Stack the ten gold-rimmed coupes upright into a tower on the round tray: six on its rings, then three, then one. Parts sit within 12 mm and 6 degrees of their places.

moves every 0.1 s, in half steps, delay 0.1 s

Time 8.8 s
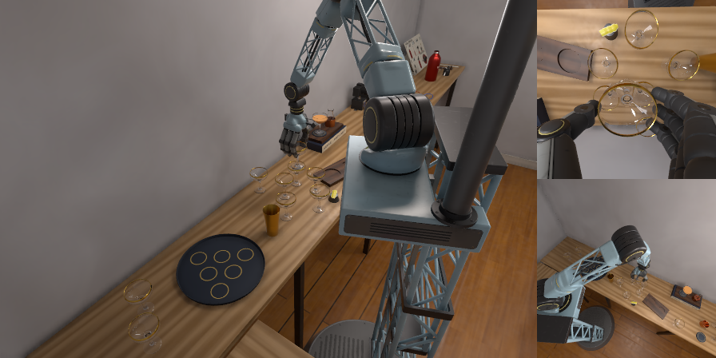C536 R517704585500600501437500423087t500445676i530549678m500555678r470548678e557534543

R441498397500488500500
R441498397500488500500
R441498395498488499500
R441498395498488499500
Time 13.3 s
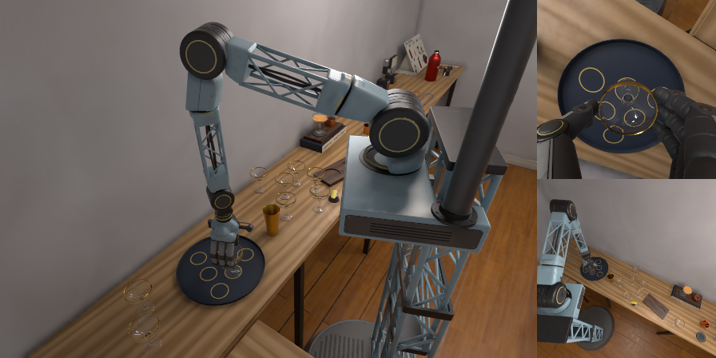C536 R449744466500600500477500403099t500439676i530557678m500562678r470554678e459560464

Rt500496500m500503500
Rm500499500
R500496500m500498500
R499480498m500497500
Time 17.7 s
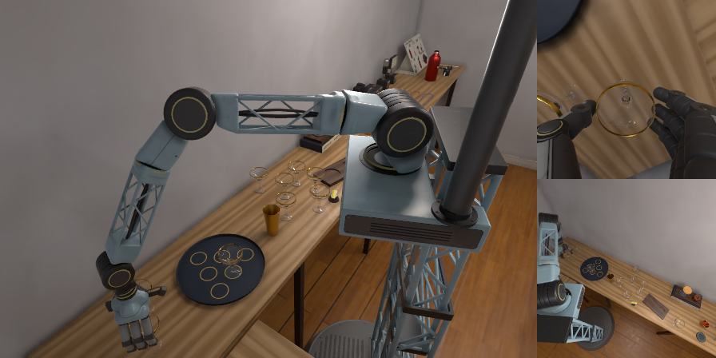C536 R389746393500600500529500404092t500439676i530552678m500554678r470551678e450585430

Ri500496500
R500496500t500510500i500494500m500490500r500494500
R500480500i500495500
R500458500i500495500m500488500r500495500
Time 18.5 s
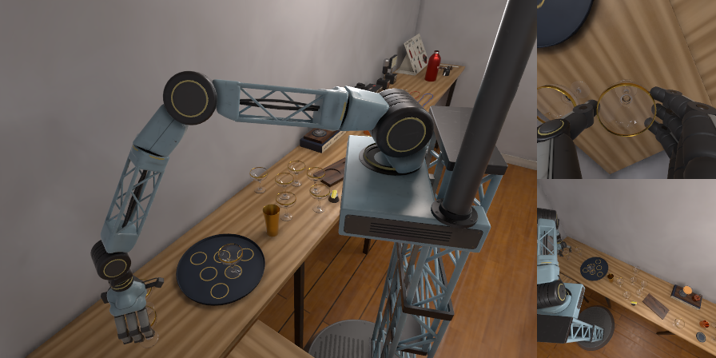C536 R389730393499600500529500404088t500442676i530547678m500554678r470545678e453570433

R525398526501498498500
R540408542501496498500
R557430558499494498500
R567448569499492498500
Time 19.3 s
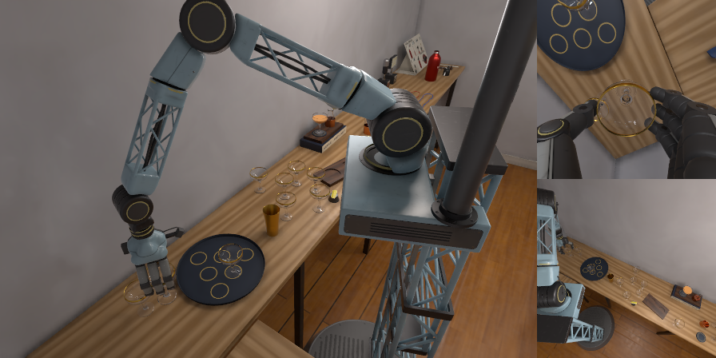C536 R410704414500600499536500407088t500442676i530547678m500554678r470545678e467538450

R578500578502492499500
R578514577501492498500
R573534574499494498500
R564554566499494498500
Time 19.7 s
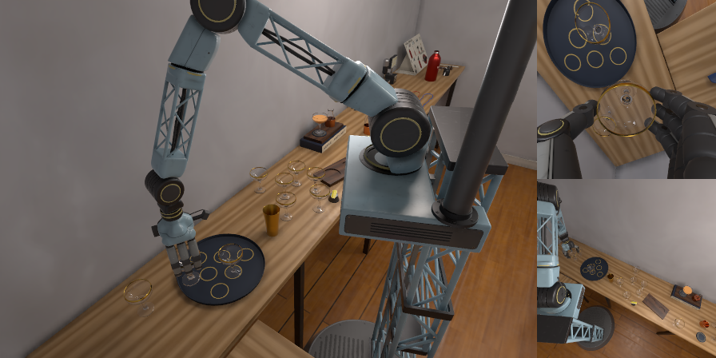C536 R424705428499600500541500409088t500442676i530547678m500554678r470545678e471533455

R554576554
R541590540502496499500
R527598525
R515596516
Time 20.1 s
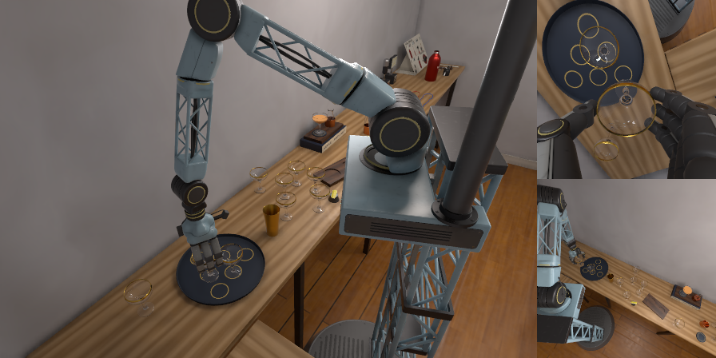C536 R435719439500600500544500410088t500442676i530547678m500554678r470545678e466540457

R509578510
R504554505
R501526502
R499508498500498500500
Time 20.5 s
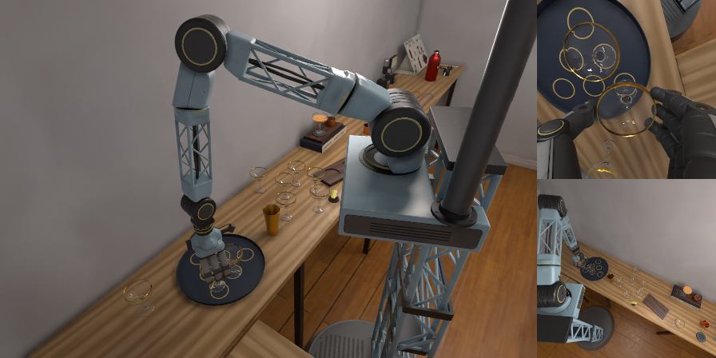C536 R438737442500600500544500410088t500442676i530547678m500554678r470545678e459554451

hold
R500498500
R500500500
R502510501
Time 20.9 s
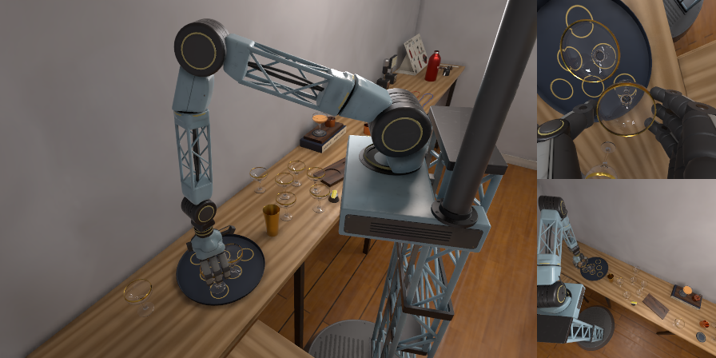C536 R438737442501600500545500411088t500442676i530547678m500554678r470545678e459554451

R503522503
R503530503
R501532504
R503524503
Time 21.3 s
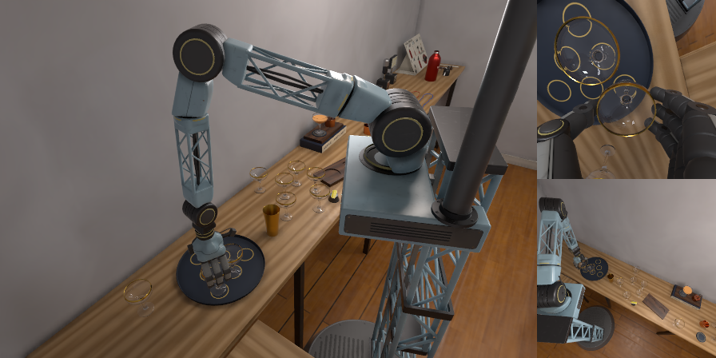C536 R438742442501600500545500411088t500442676i530547678m500554678r470545678e456559450

R501516502t500508500i500497500m500491500r500498500
R500508500t500503500i500499500m500497500r500499500
Rt500499500i500501500m500501500r500501500
R500502500
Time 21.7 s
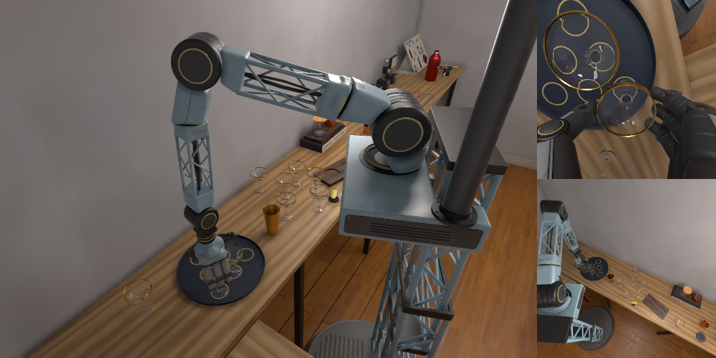C536 R438745442501600500545500411089t500442676i530547678m500554678r470545678e456561449

R500502500t500499500i500501500m500501500r500501500
Rt500499500i500502500m500501500r500502500
Rt500497500i500504500m500503500r500504500
Rt500493500i500509500m500506500r500509500
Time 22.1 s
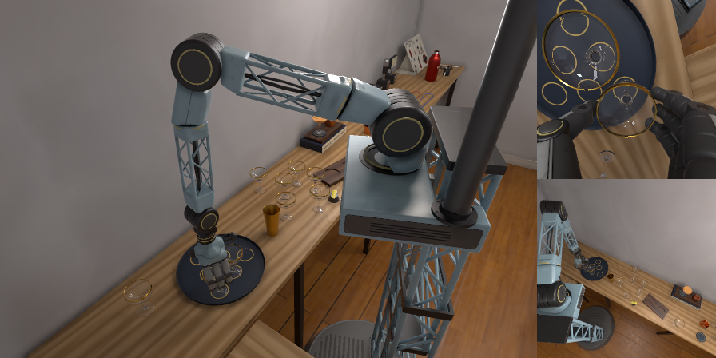C536 R438745442500600500545500411091t500441676i530548678m500556678r470546678e456562449

Rt500490500i500515500m500509500r500515500
Rt500492500r500514500
Rt500496500m500504500
Rt500500499m500501500
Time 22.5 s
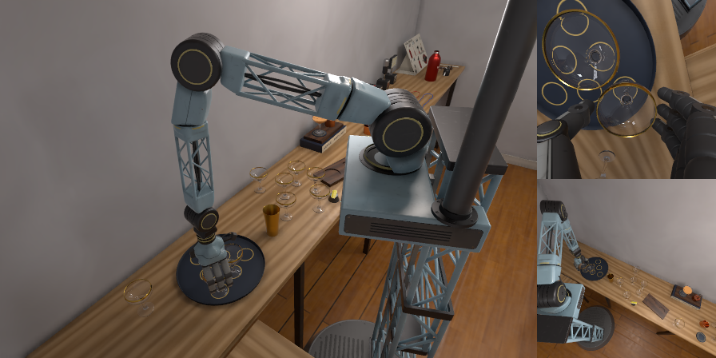C536 R438745442500600500545500411109t500432676i530562679m500564678r470561678e456562449

R500496500t500502500r500502500
R499480498
R495460497501502502500
R477436494501506502500
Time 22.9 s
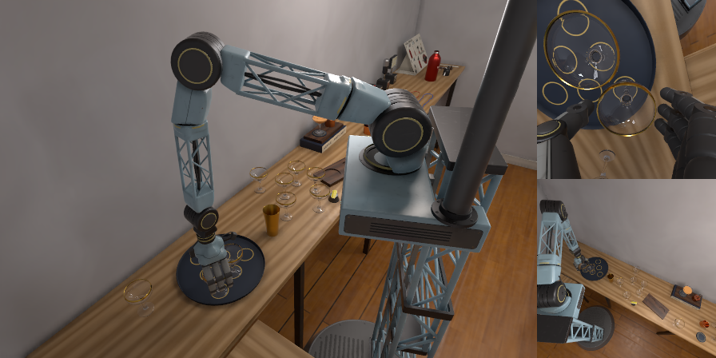C536 R438743442500600500545500411108t500433676i530564678m500565678r470564678e457558449

R457422488500510500500
R430430484499516498500
R410450479499522498500
R394474474499524498500
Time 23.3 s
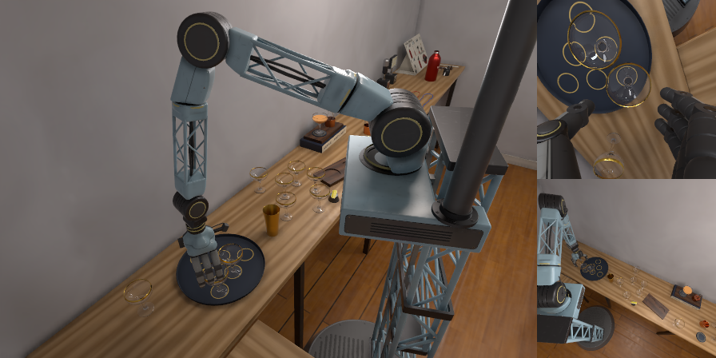C536 R428729440500600500537500407108t500433676i530564678m500565678r470564678e461550457

R390492469500524500500
R391506471498526501500
R391512471499526502500
R389516473501526502500
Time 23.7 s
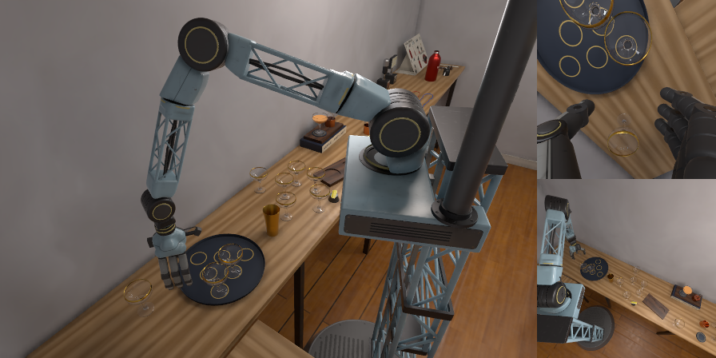C536 R405727434501600500519500402108t500433676i530564678m500565678r470564678e457560458

R390516469501524502500
R394518470501524502500
R400520474501522502500
R421520482499518502500
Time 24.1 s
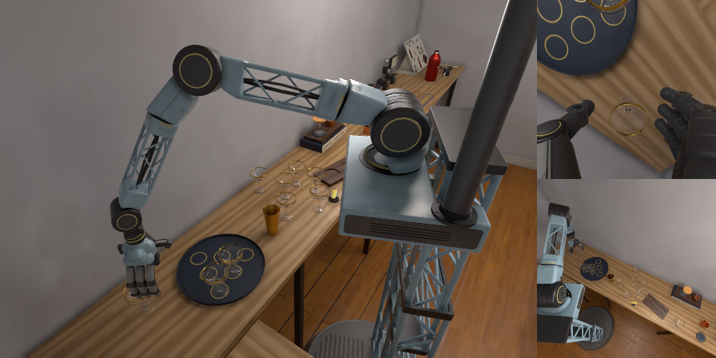C536 R383731428501600500502500400108t500433676i530564678m500565678r470564678e452575453

R446518487499512502500
R473510494
R493504496501502502500
hold
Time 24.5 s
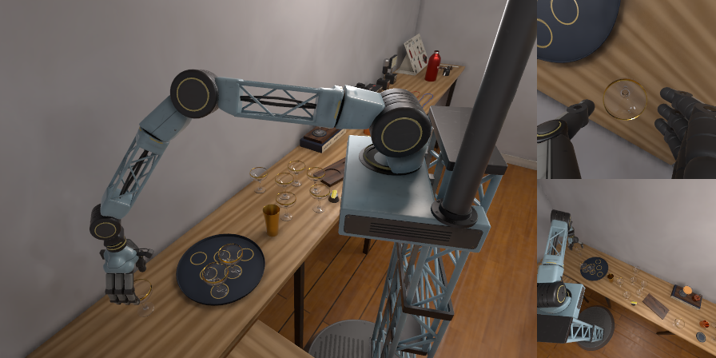C536 R373734426501600500494500400108t500433676i530564678m500565678r470564678e451582450

hold
R499510502
R497524505
R499540504
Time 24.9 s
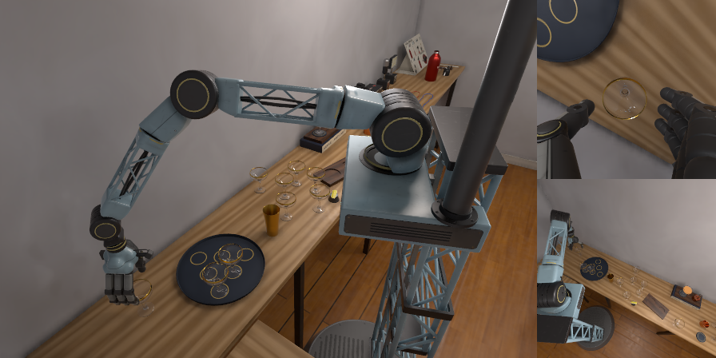C536 R373735426500600500494500400108t500433676i530564678m500565678r470564678e450584450

R499548502t500502500i500499500m500499500r500499500
R498544501t500505500i500496500m500496500r500495500
R500536500t500509500i500492500m500492500r500492500
R500520500t500511500i500490500m500490500r500489500
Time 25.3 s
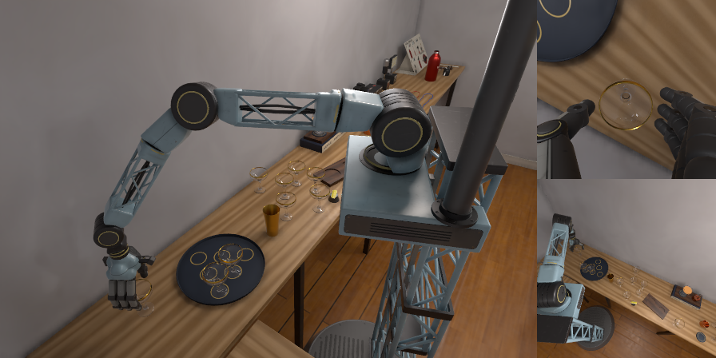C536 R373744426500600500494500400103t500436676i530562678m500562678r470561678e449592450

Ri500489500m500489500r500489500
Rt500494500i500495500m500496500r500495500
Ri500495500m500501500r500496500
Rt500499500i500500499m500499500r500499500
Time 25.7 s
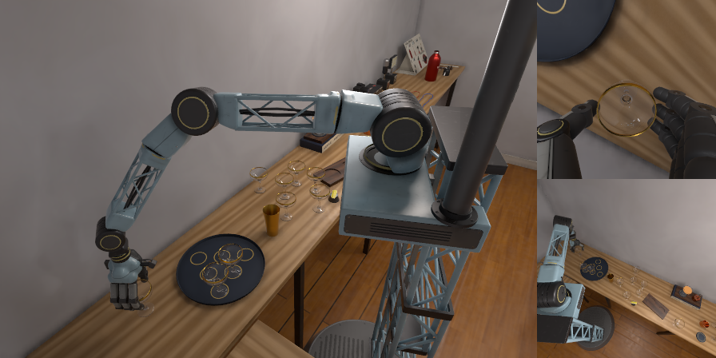C536 R373746426500600500494500400093t500439676i530552678m500555678r470551678e449592449

R501500502t500507500i500498500m500497500r500498500
Rt500511500i500497500m500495500r500497500
Rt500509500i500497500
R500496500t500510500i500495500m500491500r500494500
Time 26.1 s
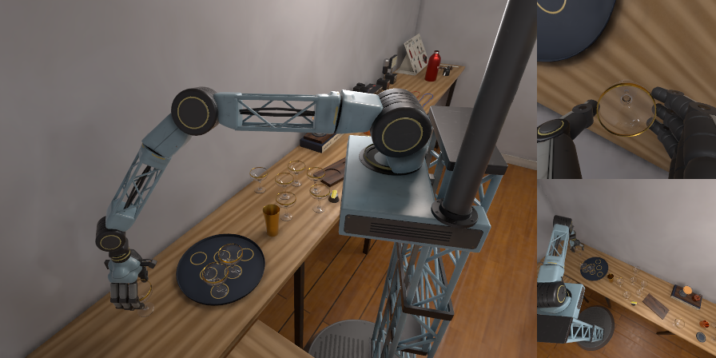C536 R373746426500600500494500400090t500442676i530549678m500555678r470548678e449592450

R500480500i500495499m500490499
R500460500t500509499m500489499r500495499
R503430503m500489499
R508406506500502500500t500510499i500496500
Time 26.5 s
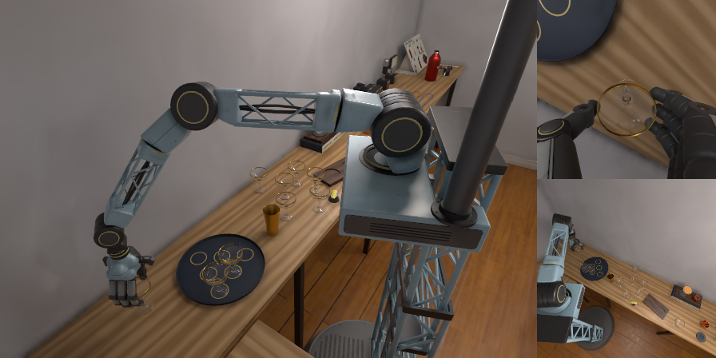C536 R373739427500600500494500400088t500442676i530547678m500554678r470545678e450586450

R511390509500504500500r500498500
R519390513499506498500
R530394522499510498500
R539402532499514498500
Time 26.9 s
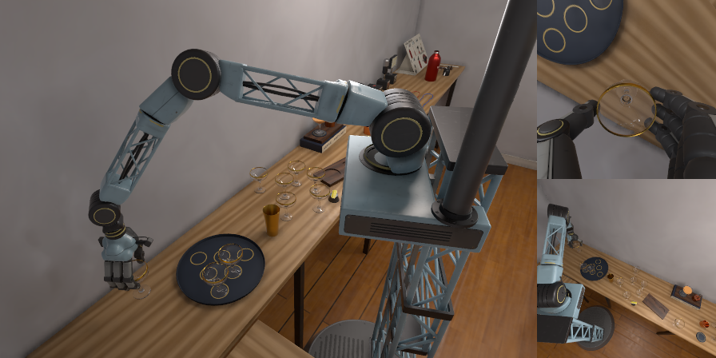C536 R377717429499600500490500401088t500443676i530547678m500554678r470545678e455565454

R557418541499520498500
R570438552501524498500
R581468561501528498500
R585494566499530498500
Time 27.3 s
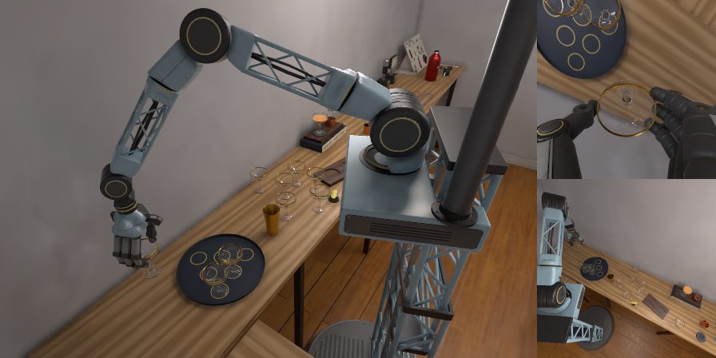C536 R390704439499600500474500403088t500443676i530547678m500554678r470545678e463547458

R588518567499532498500
R585532566499530498500
R581544561502528499500
R578552558502528499500
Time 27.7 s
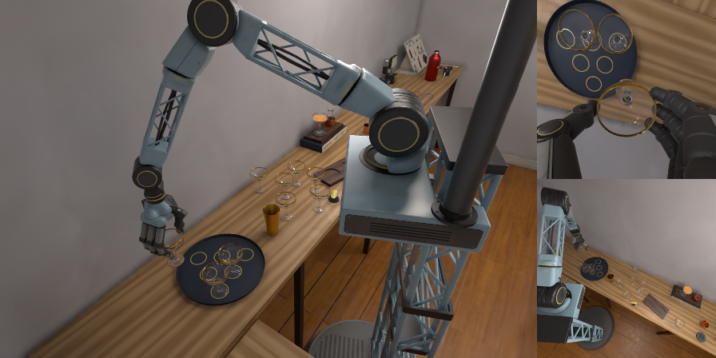C536 R407710452500600500454500411088t500443676i530547678m500554678r470545678e467542463

R572564551501526498500
R563574548499522498500
R549586537500516500500
R534586527500512500500
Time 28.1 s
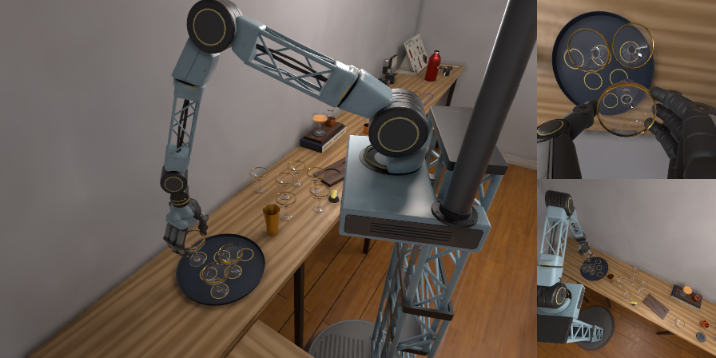C536 R419723461500600500441500419088t500443676i530547678m500554678r470545678e465546466

R521574513
R509554508
R502528501501500502500
R502508499
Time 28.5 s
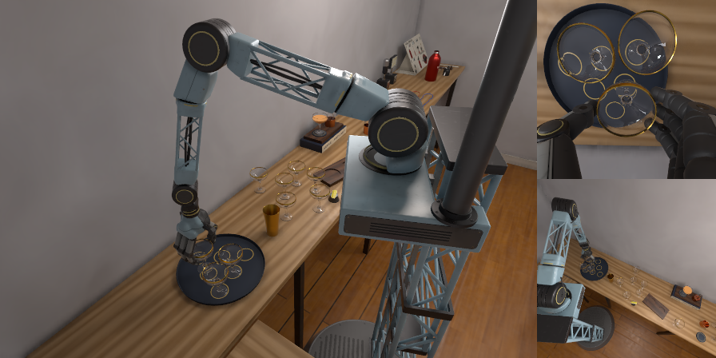C536 R423737464500600500438500421088t500443676i530547678m500554678r470545678e460558467

hold
hold
R502510501
R504524501
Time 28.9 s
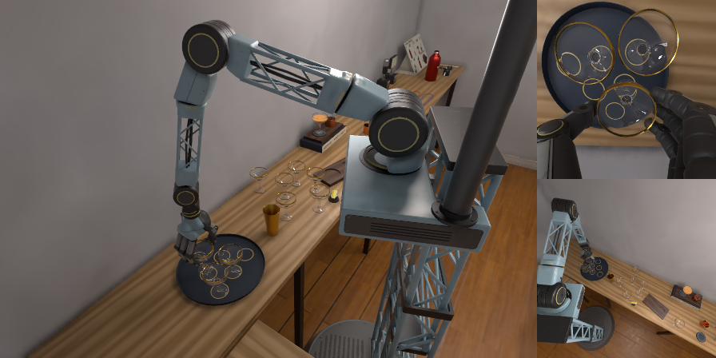C536 R423738464500600500438500421088t500443676i530547678m500554678r470545678e460558467

R506532500
R504532499
R502524501
R500516500t500507500i500497500m500492500r500498500
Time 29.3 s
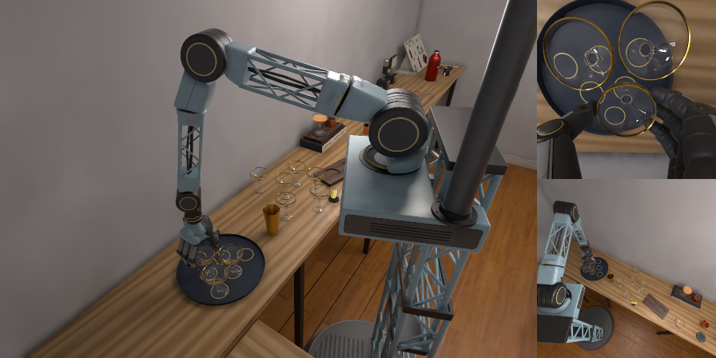C536 R424744464500600500438500421088t500443676i530547678m500554678r470545678e458564467

R500508500t500503500i500499500m500497500r500499500
R502504499t500499500i500501500m500501500r500501500
hold
Rt500499500i500501500m500501500r500501500
Rt500499500i500501500r500502500
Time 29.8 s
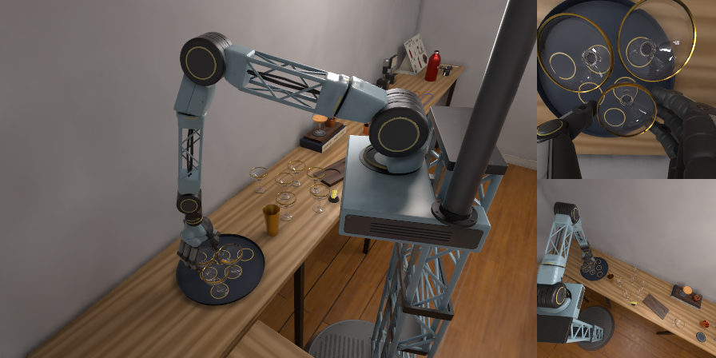C536 R424745464500600500438500421092t500441676i530548678m500557678r470546678e457565467

Rt500497500i500504500m500503500r500504500
Rt500493500i500509500m500507500r500509500
Rt500491500i500515500m500509500r500515500
R500500500i500513500r500514500
Rt500496500m500503500r500510500
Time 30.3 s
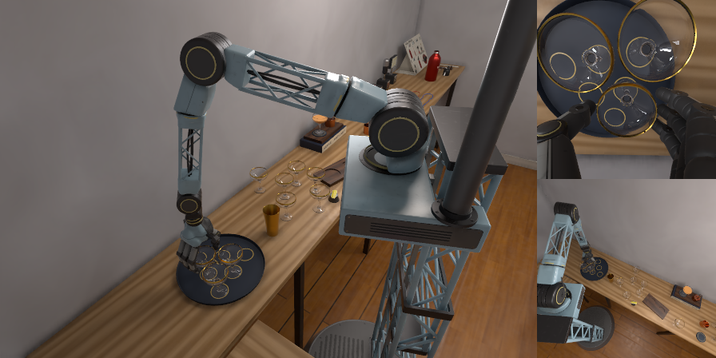C536 R424745464500600500438500421108t500433676i530561678m500565678r470560678e457565467

Rt500499500m500499500
Rt500501500m500499500
R500486500
R500466500
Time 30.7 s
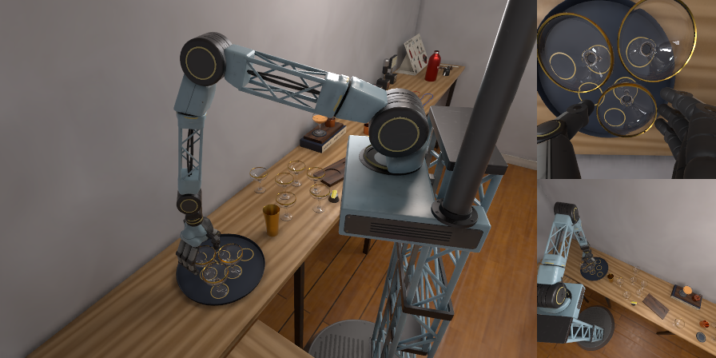C536 R424745464500600500438500421107t500434676i530564678m500564678r470564678e457564467

R504446505
R512438511
R530444530500502500500
R551456558499504498500
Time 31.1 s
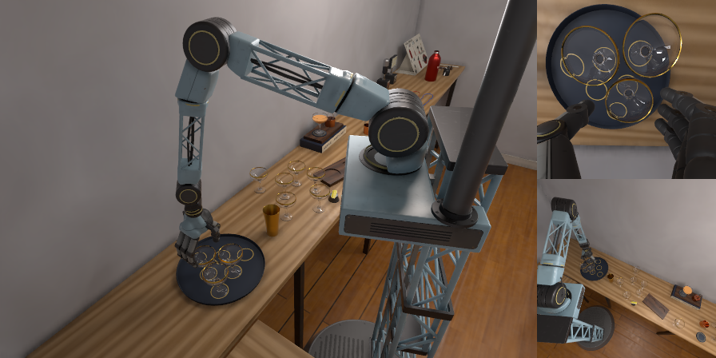C536 R426733466499600500438500422107t500434676i530564678m500565678r470564678e462554468

R570470579499506498500
R579480589500506500500
R581488588500506500500
R581490588
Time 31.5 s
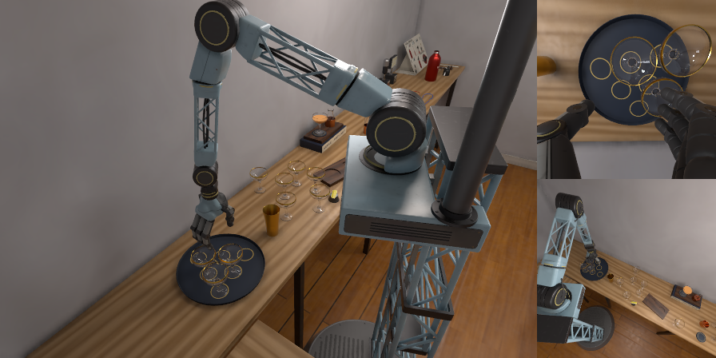C536 R442728483499600500435499424107t500434676i530564678m500564678r470564678e469547481

R581492588499504498500
R582494590500506500500
R584496589500506500500
R581498588502504499500
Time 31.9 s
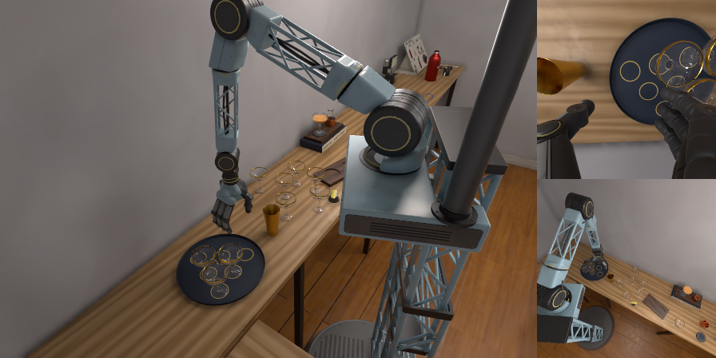C536 R458727501499600500432499426107t500434676i530564678m500564678r470564678e479544497

R581498588501506498500
R581498588499506498500
R582498590500506500500
R582500590500504500500
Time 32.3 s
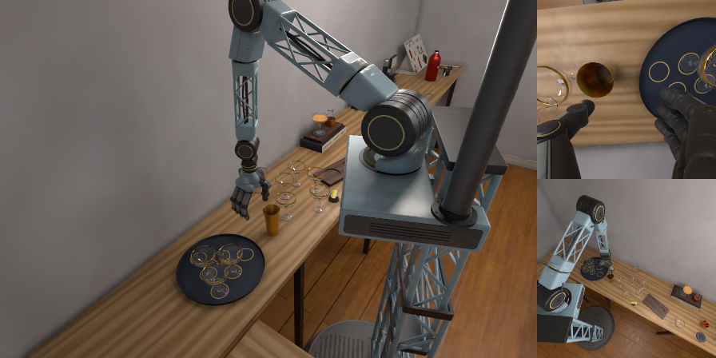C536 R475727520500600500430500429107t500434676i530564678m500564678r470564678e491543512

R581500588500504500500
R581502588500506500500
R581502588500506500500
R581502588500506500500
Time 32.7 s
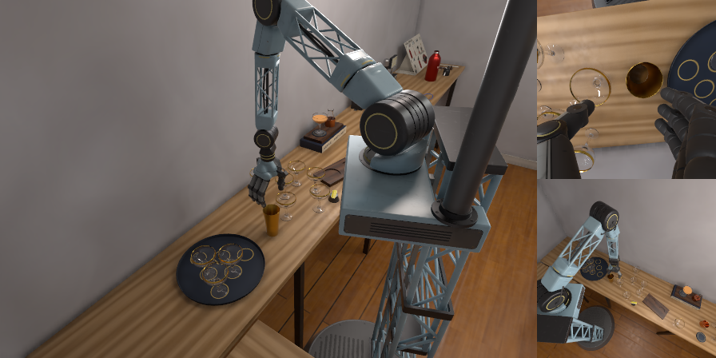C536 R490727536500600500427500431107t500434676i530564678m500564678r470564678e503543524

R581500588500506500500
R581500588
R582502590500504500500
R582502590502506499500
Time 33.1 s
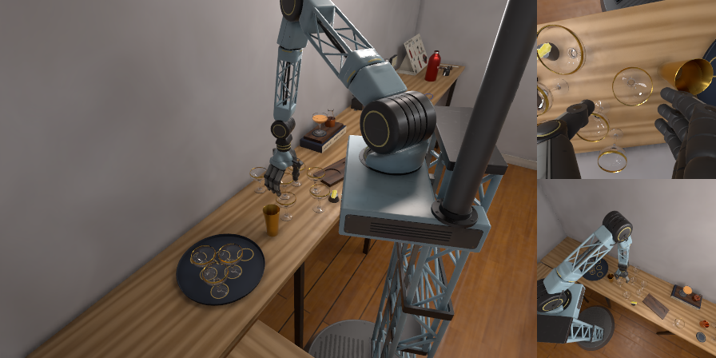C536 R509727556500600499425500434107t500434676i530564678m500564678r470564678e528545541

R581504588502506499500
R581504586500506500500
R581506588500506500500
R582508590500506500500
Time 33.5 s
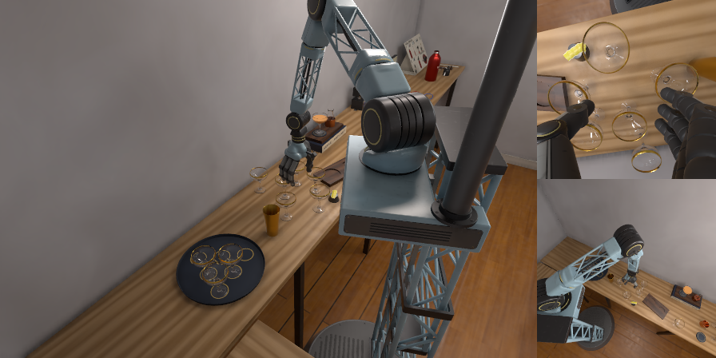C536 R525728574500600500422500437107t500434676i530564678m500564678r470564678e550549550

R579512587
R578514583501504502500
R566518572502504501500
R547522550502504499500
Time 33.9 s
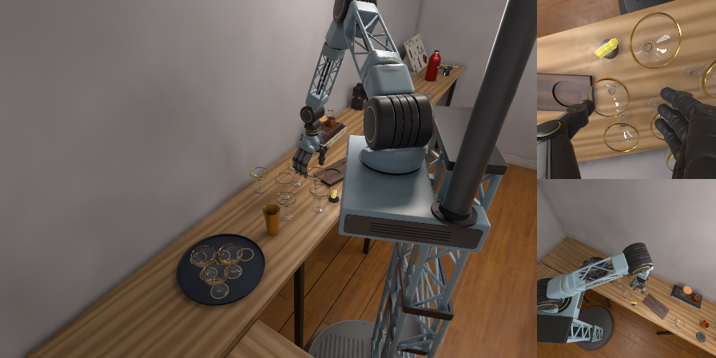C536 R541731591500600500420500439107t500434676i530564678m500564678r470564678e570556556

R523518528
hold
hold
hold
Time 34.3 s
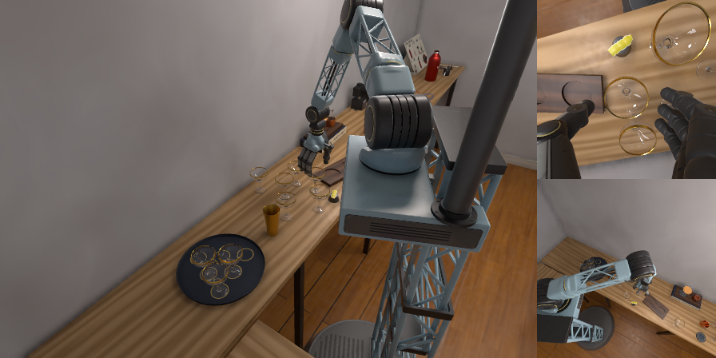C536 R544734595500600500420500440107t500434676i530564678m500564678r470564678e573559557

R500500500
hold
R500502500
R500512500
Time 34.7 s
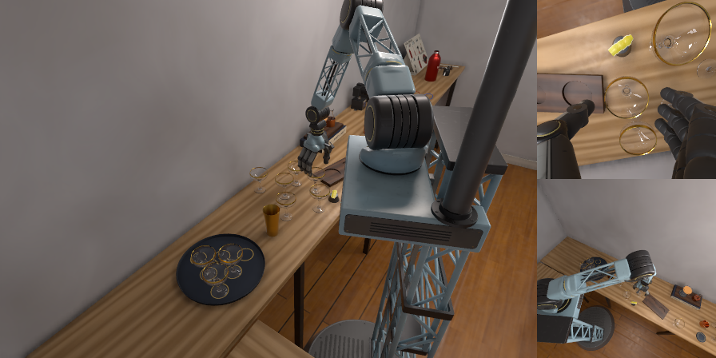C536 R544734595500600500420500440107t500434676i530564678m500564678r470564678e572559557

R498526501
R498540501
R498548501t500502500i500497500m500498500r500498500
R499544498t500506500i500494500m500495500r500494500
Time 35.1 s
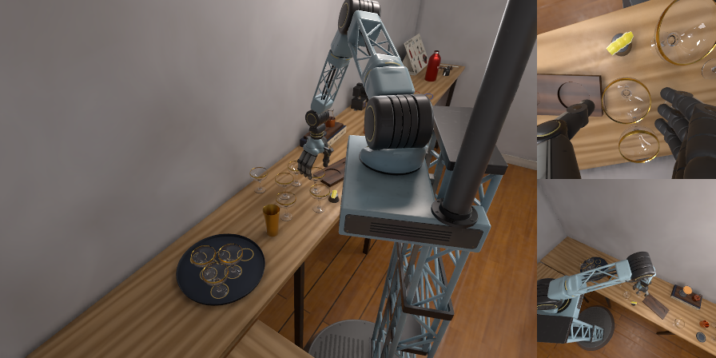C536 R544741595500600500420500440107t500434676i530564678m500564678r470564678e571565559

R499536498t500509500i500491500m500491500r500491500
R500518500t500511500i500489500m500489500r500489500
Ri500495500m500489500r500495500
R500498500t500494500i500495500m500495500r500495500
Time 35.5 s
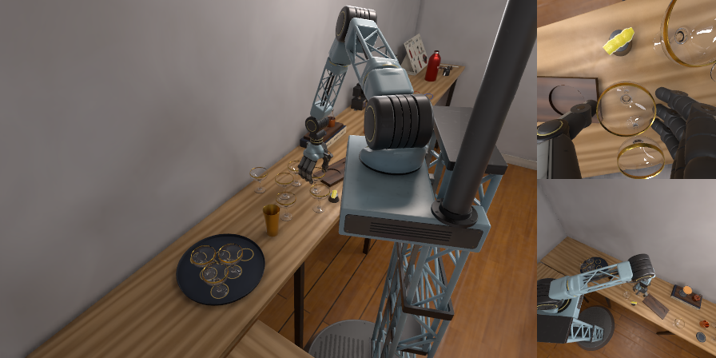C536 R544746595500600500420500440089t500442676i530553678m500555678r470554678e570569560

Rt500495500i500499500m500499500r500499500
R500500500t500501500i500498500m500498500r500498500
Rt500507500i500496500m500497500r500497500
Rt500509500m500496500r500496500
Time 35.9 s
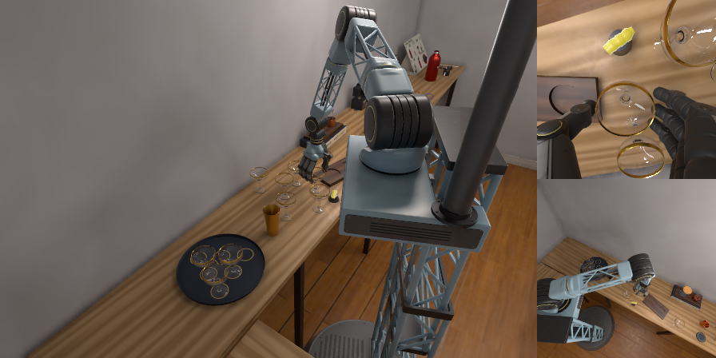C536 R544746595500600500420500440090t500440676i530551678m500554678r470552678e569569560

Rt500510500i500493500m500492500r500493500
R499494498t500509500i500494500m500490500r500494500
R499478498t500509500i500495500m500489500r500495500
R500454500t500510500i500495500m500488500r500496500
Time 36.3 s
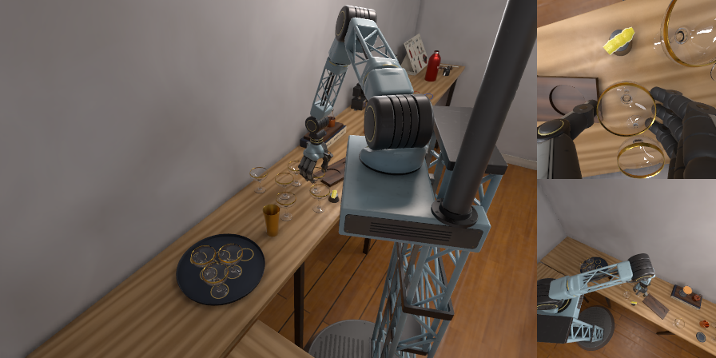C536 R544744595500600500420501440087t500443676i530547678m500554678r470545678e570568560

R500422500m500488499
R499398498
R494386494498502501500
R488388487498504501500
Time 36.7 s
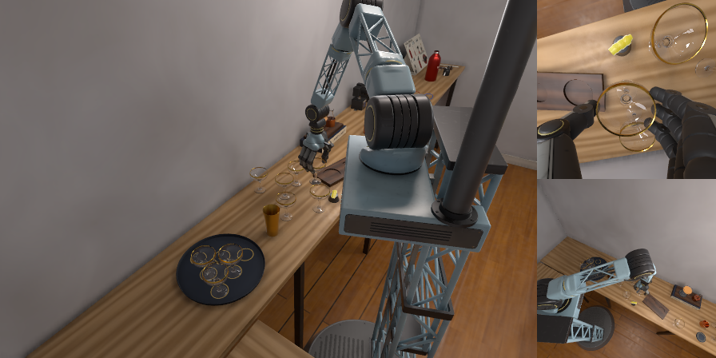C536 R544726595500600501420501440087t500443676i530546678m500553678r470544678e573552554

R468398470498506501500
R449414451500510500500
R431438433500514500500
R423456425498516501500
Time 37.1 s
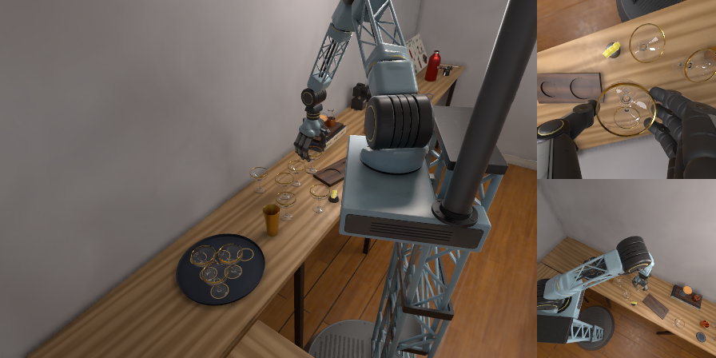C536 R534708586500600501416500446087t500443676i530546678m500553678r470544678e567535545

R420474422498516499500
R420482422498516499500
R417492419500516500500
R416494417500518500500
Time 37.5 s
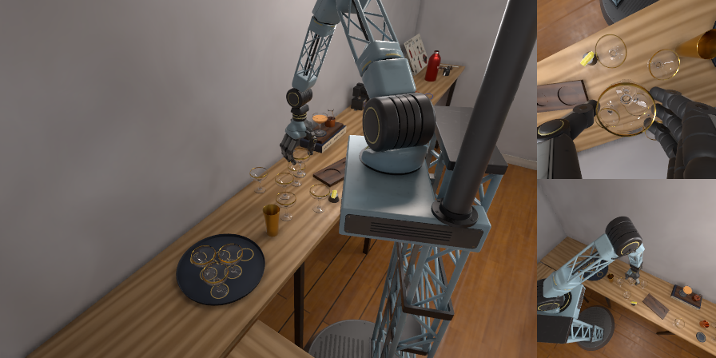C536 R518704570500600500410500456087t500443676i530546678m500553678r470544678e550528538

R418498416500518500500
R418498418498516501500
R417498419498516501500
R418498418499516498500
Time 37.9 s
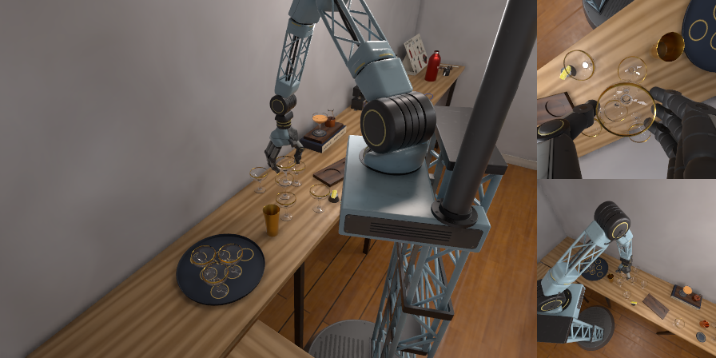C536 R501704553500600500405500468087t500443676i530546678m500553678r470544678e532526529

R417498419500516500500
R416498417500516500500
R418498418500516500500
R418500418500516500500
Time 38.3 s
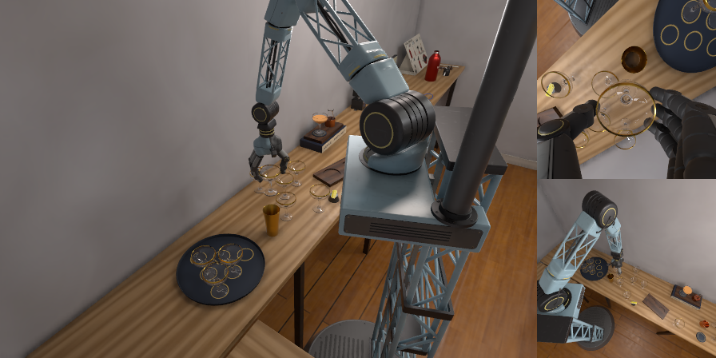C536 R484704536500600500402500479087t500443676i530546678m500553678r470544678e514525517

R417504419500518500500
R417508419500518500500
R417510419500516500500
R418514418500516500500
